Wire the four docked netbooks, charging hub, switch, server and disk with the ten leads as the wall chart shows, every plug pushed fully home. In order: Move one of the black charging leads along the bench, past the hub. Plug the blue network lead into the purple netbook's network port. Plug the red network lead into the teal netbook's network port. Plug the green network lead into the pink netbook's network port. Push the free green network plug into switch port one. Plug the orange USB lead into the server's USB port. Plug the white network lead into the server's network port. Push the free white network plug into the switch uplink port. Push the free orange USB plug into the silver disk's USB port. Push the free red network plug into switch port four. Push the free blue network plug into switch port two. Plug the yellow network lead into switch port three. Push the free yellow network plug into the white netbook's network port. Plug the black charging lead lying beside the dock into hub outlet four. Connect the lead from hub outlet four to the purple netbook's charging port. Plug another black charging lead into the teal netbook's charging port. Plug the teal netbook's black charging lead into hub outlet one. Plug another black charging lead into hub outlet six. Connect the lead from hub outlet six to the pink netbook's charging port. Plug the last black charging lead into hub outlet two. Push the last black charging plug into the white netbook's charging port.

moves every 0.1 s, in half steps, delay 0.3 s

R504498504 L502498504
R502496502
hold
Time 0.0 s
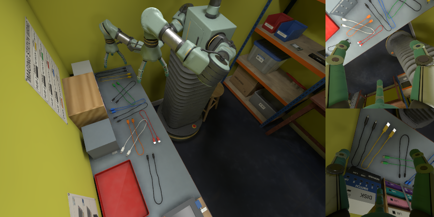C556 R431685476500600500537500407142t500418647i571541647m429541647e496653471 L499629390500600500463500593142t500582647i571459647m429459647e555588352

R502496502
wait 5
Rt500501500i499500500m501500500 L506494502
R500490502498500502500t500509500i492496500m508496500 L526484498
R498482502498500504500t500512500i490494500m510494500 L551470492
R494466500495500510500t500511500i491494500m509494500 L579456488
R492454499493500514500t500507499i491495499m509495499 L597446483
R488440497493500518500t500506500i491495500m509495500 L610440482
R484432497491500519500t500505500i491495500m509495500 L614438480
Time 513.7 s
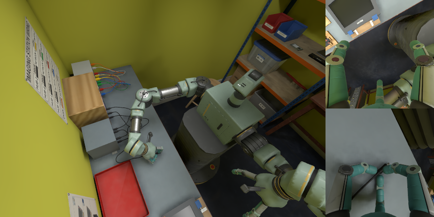C556 R513730322552584514563473427015t500485633i513508633m487508633e491673383 L595650261500600500452500588142t500582647i571459647m429459647e648628236

Rt500505500m500500499
Rt500501499i498500499m501498498
Rt500502497i495497498m504496496
R504502502t500502497i495497497m505495496
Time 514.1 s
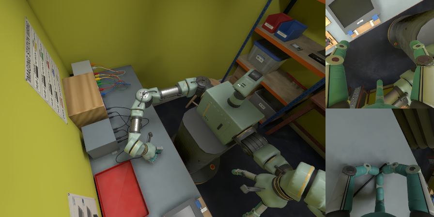C556 R513730322552584514563473428009t500490633i514507632m491506634e491673383 L595650261500600500452500588142t500582647i571459647m429459647e648628235

Ri496497498
R502500504i497498499m505496497
R502498504
R502494504
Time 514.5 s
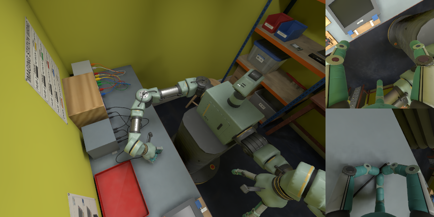C556 R513730322552584514563473428008t500490633i512507631m490506633e491673383 L595650261500600500452500588142t500582647i571459647m429459647e648628236

R502492502t500504498i499500501
R502488502t500503498i500501501m503496497
R502480502t500502499i499500500m503497498
R502474502t500502499
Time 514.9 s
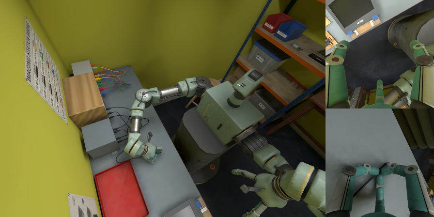C556 R513730322553584514563473428006t500490632i510505630m491506633e491673383 L594650261500600500452500588142t500582647i571459647m429459647e648628236

R502466502
R502462502
R502460502
R502462504
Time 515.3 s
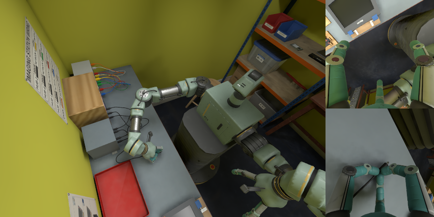C556 R513728322553584514563473428005t500490633i510506631m492506633e491672383 L595650261500600500452500588142t500582647i571459647m429459647e648628236

R502472504
hold
hold
hold
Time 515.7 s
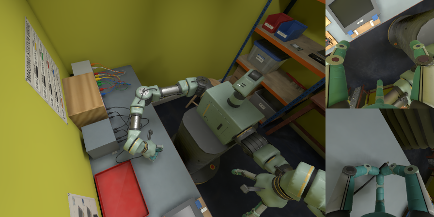C556 R513722322552584514563473428005t500490633i510506631m492506633e491668383 L595650261500600500452500588142t500582647i571459647m429459647e648628236

hold
R500474506500496500500t500503498i499499499m504497497
R499450510500488500500i498499499
R499428514500476500500t500504498m505496496
R501420518500462500500i497499499m506495496
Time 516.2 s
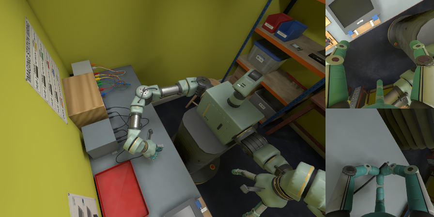C556 R513721322553584514563473428005t500490633i510506631m492506633e491667383 L595650261500600500452500588142t500582647i571459647m429459647e648628236

R498416524500448498500t500505497i497498498m507495495
R494414532500440498500t500505497
R487418543502432498500i498499499
R482424553502428498500t500505497
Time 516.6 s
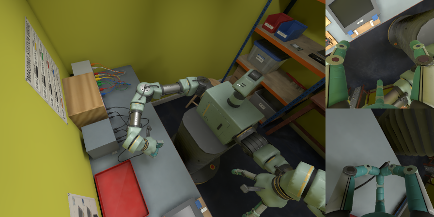C556 R513710324550584522573473438003t500491633i508505630m492506633e492659382 L595650261500600500452500588142t500582647i571459647m429459647e649628236

R480436559502426498500
R477446563502426498500
R475456566502426498500
R475462568502424498500
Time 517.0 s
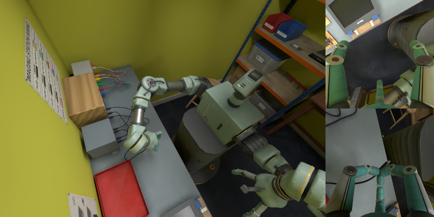C556 R510697331539583540591472469002t500491633i507504629m493506633e497643378 L595650261500600500452500588142t500582647i571459647m429459647e648628236

R475468568502424498500
R475472568502424500500
R473476568504426500500
R471478568504426500500
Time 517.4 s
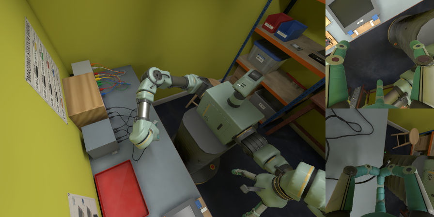C556 R505690342520583553595471509002t500491633i507504629m493506633e502630379 L595650261500600500452500588142t500582647i571459647m429459647e648628236

R469480568504426500500
R469482566502426500500
R465482564502426500500
R463484564502426500500
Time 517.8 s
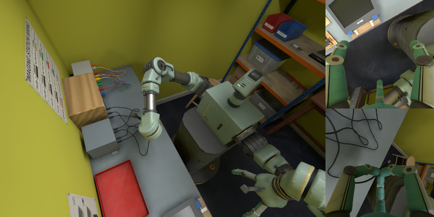C556 R500687353496581558583471547002t500492633i507504629m493506633e505621386 L595650261500600500452500588142t500582647i571459647m429459647e648628236

R461486561502426502500
R458488561502426502500
R454490559502426502500e501494604
R452490559502426502500
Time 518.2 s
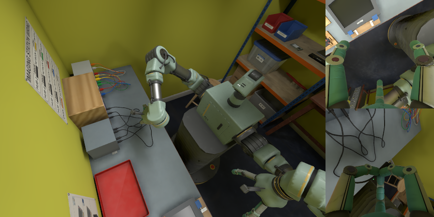C556 R493684363473581552557470577002t500492633i507504629m493506633e507614397 L595650261500600500452500588142t500582647i571459647m429459647e648628236

R448492556500426502500
R442494554500426502500
R438496554500426502500
R434500551502426502500
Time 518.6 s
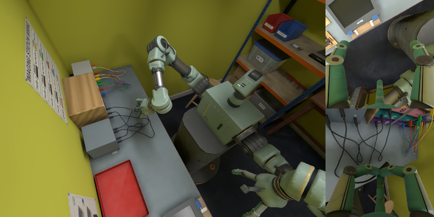C556 R486683371455580539526470592002t500492633i507504629m493506633e508612414 L595650261500600500452500588142t500582647i571459647m429459647e648628235

R430500549500426504500e505576647
R426502549500426504500e508594643
R423502545500430504500e509604629
R421504536500436504500e509604605
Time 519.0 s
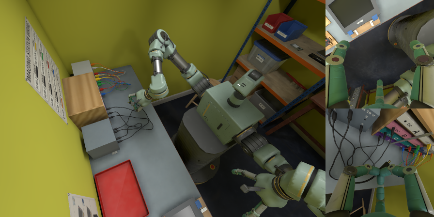C556 R476682379442580517486469594002t500492633i507504629m493506633e509616436 L595650261500600500452500588142t500582647i571459647m429459647e648628235

R424504525500444502500e505590575
R429504513500450502500e503568548
R438504502500458502500
R446502492500466504500
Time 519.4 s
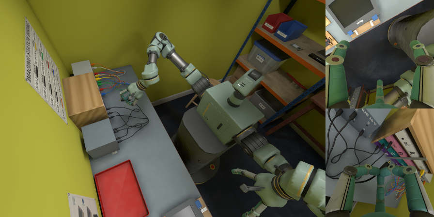C556 R461683385439579490448469579002t500492633i507504629m493506633e511632458 L594650261500600500452500588142t500582647i571459647m429459647e648628235

R453502487500478502500
R455502485500486502500
R459500483
R465498485
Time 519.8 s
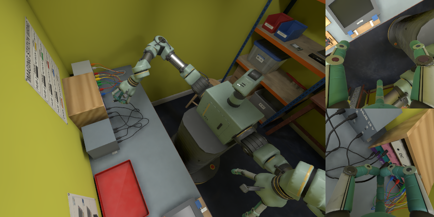C556 R451684385442578477431469565002t500492633i507504629m493506633e511641464 L594650261500600500452500588142t500582647i571459647m429459647e648628235

R479496490
R490498495
hold
hold
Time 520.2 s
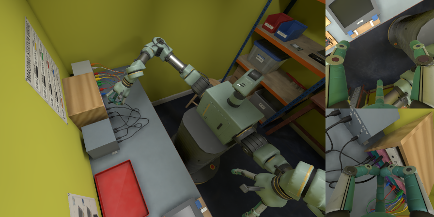C556 R444685382443578474428468562002t500492633i507504629m493506633e509641461 L594650261500600500452500588142t500582647i571459647m429459647e648628236

hold
hold
hold
R502496500
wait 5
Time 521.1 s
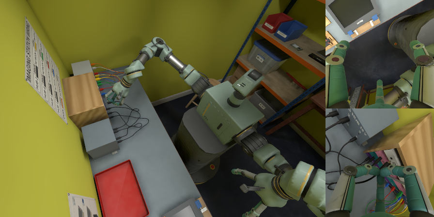C556 R443685382443578474428468562002t500492633i507504629m493506633e508641460 L594650261500600500452500588142t500582647i571459647m429459647e648628236

R502496498500502496500
R498494494503504492500
R497492492505504488500
R495494490505504488500
R494496494
R494500498500502494500
R494502502
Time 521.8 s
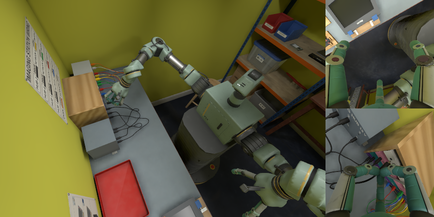C556 R443684381445580476428470563002t500492633i507504629m493506633e507639458 L594650261500600500452500588142t500582647i571459647m429459647e648628236

R496502502
R496502502
R496502502
R496500502
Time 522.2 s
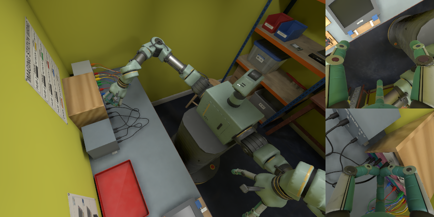C556 R442685380448583478428472563002t500492633i507504629m493506633e506638455 L594650261500600500452500588142t500582647i571459647m429459647e648628236

R496496500500500502500
R496494498t500506496i497498498m508494494
R496492496500500504500i496498498m508493493
Rt500507495i495497497m509493492
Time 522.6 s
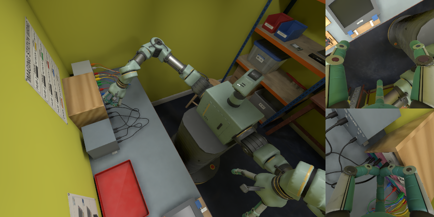C556 R441685380449583477428473564002t500492633i507504629m493506633e505639455 L594650261500600500452500588142t500582647i571459647m429459647e648628236

R496494496498500504500
R496496498498500504500
R496496498
hold
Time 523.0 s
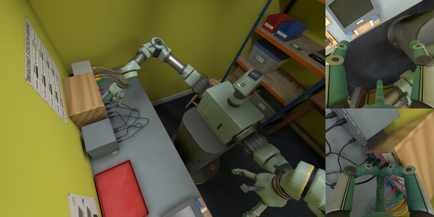C556 R440685380448582478428472564001t500492633i506504629m492506633e505638455 L595650261500600500452500588142t500582647i571459647m429459647e648628235

hold
R494496498500500504500
R492496497500500506500
R488496497497500508500
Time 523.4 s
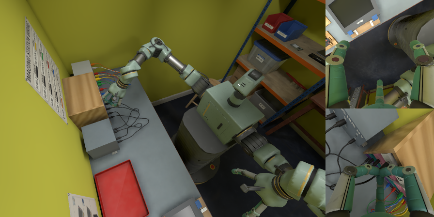C556 R440685380447582477428472564001t500492632i506504629m492506633e505639455 L595650261500600500452500588142t500582647i571459647m429459647e648628235

R484496497
R482496495498498506500
R480496493
R478498492
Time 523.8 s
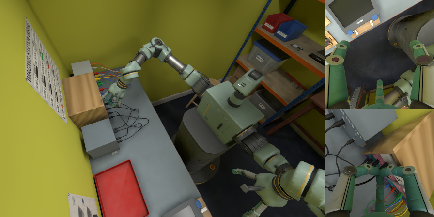C556 R440685380445580477429470564001t500491632i506503629m492506633e505639455 L595650261500600500452500588142t500582647i571459647m429459647e648628235

R480498493500500502500
R480496493
hold
hold
